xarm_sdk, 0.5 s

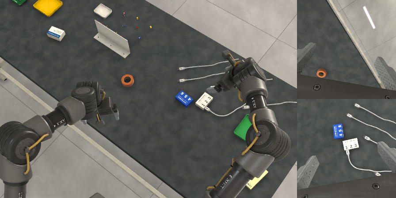R 646 -476 270, 39 36 -85, 68 -73 0, 110. L 527 -11 304, 0 0 -100, 0 100 0, 110. Camera -134 -235 1671, 46 3 -89, -10 -99 -8
right.set_servo_cartesian([645.5, -475.6, 269.6, -179.7, -32.1, 42.7])
right.set_gripper_position(850)
left.set_servo_cartesian([527.2, -11.3, 304.4, 180.0, 0.0, -180.0])
left.set_gripper_position(850)

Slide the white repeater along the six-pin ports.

right.set_servo_cartesian([646.1, -475.6, 252.5, -179.7, -32.1, 42.7])
left.set_servo_cartesian([527.3, -12.1, 287.2, 180.0, 0.0, -179.9])
